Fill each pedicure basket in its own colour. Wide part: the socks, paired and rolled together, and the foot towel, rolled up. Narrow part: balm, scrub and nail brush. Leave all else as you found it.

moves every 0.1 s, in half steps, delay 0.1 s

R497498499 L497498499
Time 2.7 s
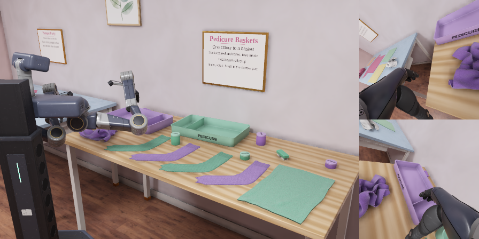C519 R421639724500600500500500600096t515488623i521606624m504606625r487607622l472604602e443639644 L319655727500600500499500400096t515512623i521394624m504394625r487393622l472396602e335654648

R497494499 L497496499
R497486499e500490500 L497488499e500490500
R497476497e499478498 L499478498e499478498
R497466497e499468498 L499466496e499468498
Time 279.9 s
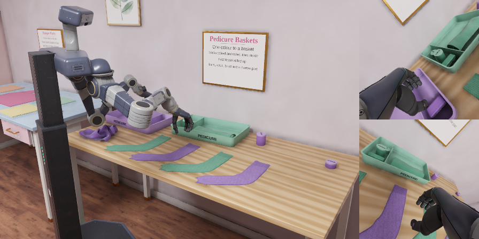C519 R499649647500600500584500554039t515520624i521574626m504574625r488574622l472576609e459597555 L451650746505600503422506438039t515480624i521426625m504426625r488426622l472424609e371651711

B504480505
B504475506
B505471507
B506466508
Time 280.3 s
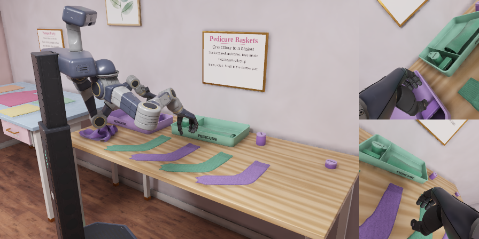C519 R505649642500600500583500555039t515520624i521574626m504574625r488574622l472576609e466597550 L456650740505600503423506436039t515480624i521426625m504426625r488426622l472424609e376651705

B508461509
B508457510
B509454512
B510450513
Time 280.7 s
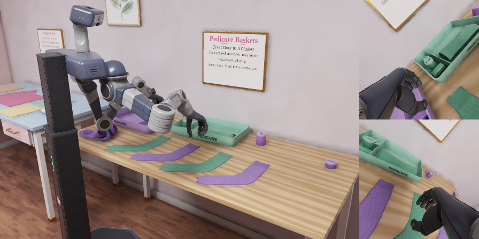C519 R516649635500600500582500557039t515520624i521574626m504574625r488574622l472576609e480597541 L464650731505600503425506434039t515480624i521426625m504426625r488426622l472424609e386651693

B511446513
B511443513
B511441515
B512438516
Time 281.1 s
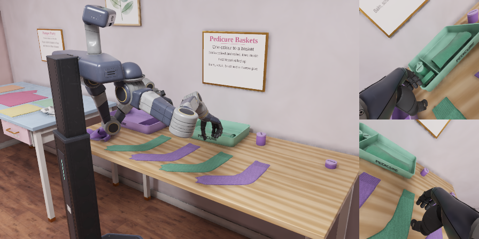C519 R535649622500600500579500561039t515520624i521574626m504574625r488574622l472576609e500597529 L479650716504600504428506431039t515480624i521426625m504426625r488426622l472424609e401651677

B512436516
B513434516
B513433516
B513432516
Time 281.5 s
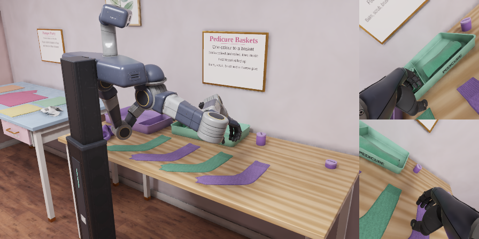C519 R553649611500600500576500564039t515520624i521574626m504574625r488574622l472576609e525597515 L493650703504600504431506428039t515480624i521426625m504426625r488426622l472424609e418651658

B513432517
B514431517
B514431517
B514432517
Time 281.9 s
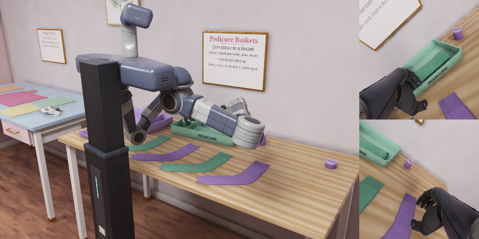C519 R579649598500600500573500569039t515520624i521574626m504574625r488574622l472576609e553597502 L514650686504600504435506424039t515480624i521426625m504426625r488426622l472424609e439651639

B513433517
B513434516
B512436515
B512438515
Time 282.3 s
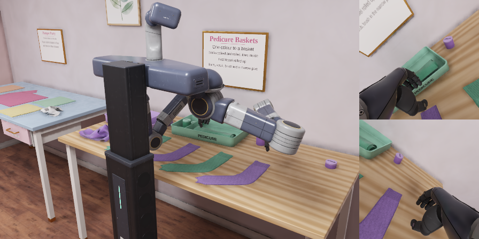C519 R602649587500600500569500572039t515520624i521574626m504574625r488574622l472576609e581597490 L532650672504600504439506421039t515480624i521426625m504426625r488426622l472424609e460651622

B512440515
B511442514
B510446513
B510449513
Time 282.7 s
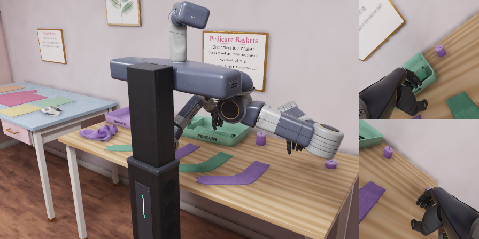C519 R620649580500600500566500575039t515520624i521574626m504574625r488574622l472576609e606597481 L547650662504600505442506419039t515480624i521426625m504426625r488426622l472424609e480651607

B509453512
B508457511
B508461510
B507465508
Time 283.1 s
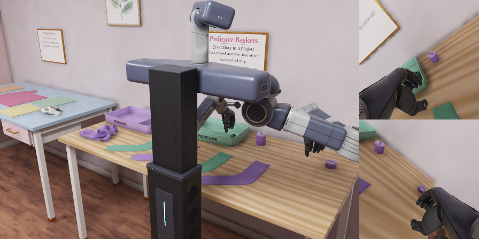C519 R638649573500600500563500578039t515520624i521574626m504574625r488574622l472576609e627597474 L562650652503600505445506416039t515480624i521426625m504426625r488426622l472424609e495651596

B505469507
B504474506
B504479505
B503484504
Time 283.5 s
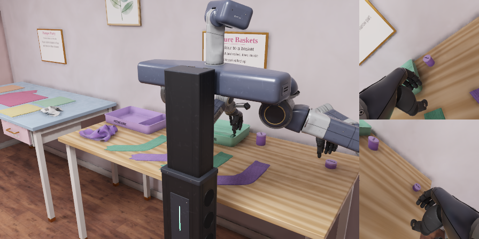C519 R649649569500600500562500579039t515520624i521574626m504574625r488574622l472576609e640597470 L571650647503600505447506415039t515480624i521426625m504426625r488426622l472424609e506651588

B502489503
hold
hold
hold
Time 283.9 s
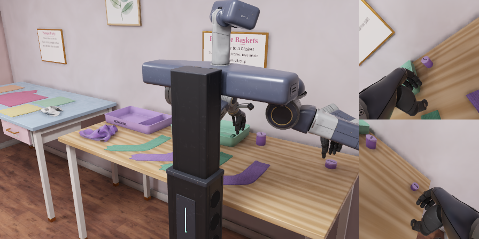C519 R652649569500600500561500579039t515520624i521574626m504574625r488574622l472576609e645597469 L574650646503600505448506415039t515480624i521426625m504426625r488426622l472424609e510651586

hold
hold
hold
R506504511t500492500i500508500m500508500r500509500l501506500 L509500510t500509500i500491500m500491500r500491500l501493500
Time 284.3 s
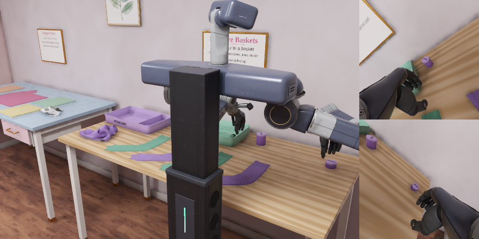C519 R652649569500600500561500579039t515520624i521574626m504574625r488574622l472576609e645597469 L573650646503600505448506415039t515480624i521426625m504426625r488426622l472424609e510651586

R515508527t500484500i500517500m500517500r500517500l501513500 L522504522500502500500t500517500i500483500m500483500r500483500l501486499
R527516544t500484500r500515500l500513500 L537506537500504500500t500516500r500486500
R534522554r500510499 L547508544502506499500r500491499
R537522557t500496500l500504499e520506557 L553508546501506497500
